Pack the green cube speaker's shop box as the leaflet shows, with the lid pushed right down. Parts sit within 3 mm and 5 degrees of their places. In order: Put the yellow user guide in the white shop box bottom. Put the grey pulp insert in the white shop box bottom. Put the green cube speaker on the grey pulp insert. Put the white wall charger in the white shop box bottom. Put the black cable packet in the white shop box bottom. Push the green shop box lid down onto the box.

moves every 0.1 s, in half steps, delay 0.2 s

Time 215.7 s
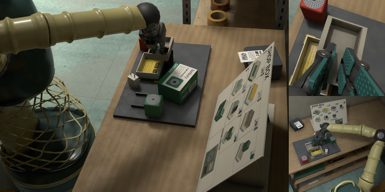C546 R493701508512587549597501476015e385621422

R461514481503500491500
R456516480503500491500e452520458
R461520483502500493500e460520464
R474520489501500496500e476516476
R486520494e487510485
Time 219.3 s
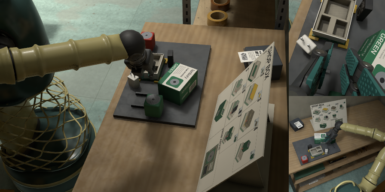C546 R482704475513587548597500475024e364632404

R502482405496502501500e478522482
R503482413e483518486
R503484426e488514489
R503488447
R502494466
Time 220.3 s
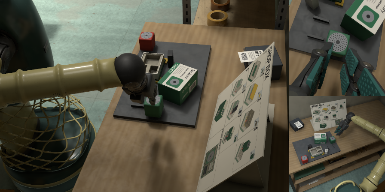C546 R482697441513588547596500474024e356641397

hold
R499498504
hold
hold
hold
R502504506500500500540
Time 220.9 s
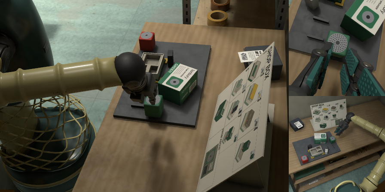C546 R482697441513588546596500474024e356640397

R502510514500500500540
R505518524500500500540
R505526530500498500531
R506532534
R506536534e517506501
R506540527e516510499
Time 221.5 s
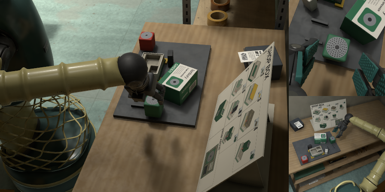C546 R483701445512588546597500474072e358640398

R505542522e515510500
R503538516
R502530512
R500520508
R499512504
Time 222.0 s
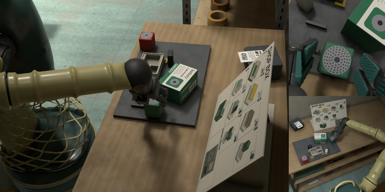C546 R485711452512588546597500475072e362641398

R501504502
hold
hold
hold
R499498502500500500477
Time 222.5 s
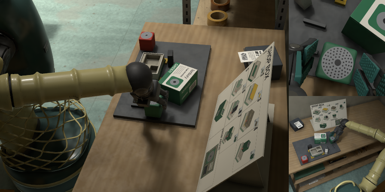C546 R485715453512588547597500475072e363642398

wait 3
R500500500
hold
R500496500500500500504
R500490500
R499472502
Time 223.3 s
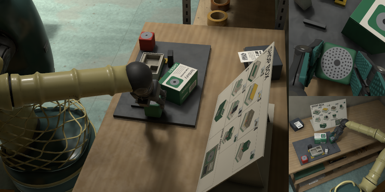C546 R485714453512588547597500475055e363642398

R499448502e493486504
R500428506e492480509
R500418515e494472514
R500426534e500468519
R499442559e507464523
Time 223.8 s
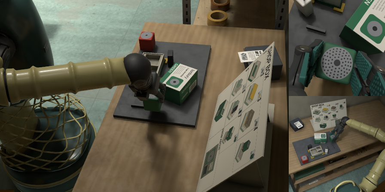C546 R485705453512588547597500475056e362639399

R498466582e514464527
R497484599e520464532
R498494609e528464536
R496498612e531464539
R496502612500498500500e533466540
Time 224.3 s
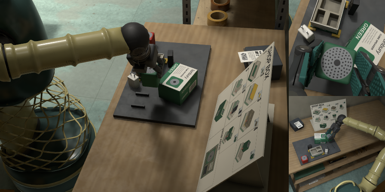C546 R485692467512588546597500475056e364629406

R496508610e536468541
R497518601e534472538
R498526584e533480532
R498526561
R499524538
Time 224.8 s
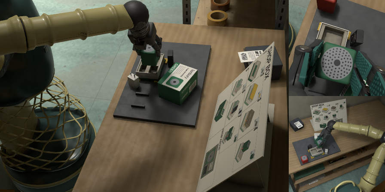C546 R485693497511588546597500475056e374619418

R500516519
hold
hold
R500498500
hold
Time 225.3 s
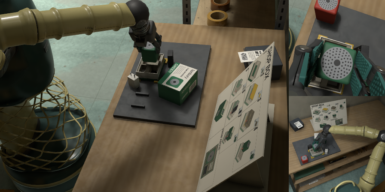C546 R484700509512588546597500475056e378617422

R499500504
R499502511
R501508518
R501514525
R501520523502500499500
R500522513
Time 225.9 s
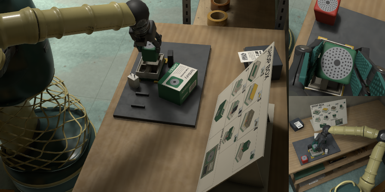C546 R485700511512588546597500475056e380617423

R499522504e510510497
R501522502e509510495
R499524502e510508497
R498524501e508506500
R500522500e506506500
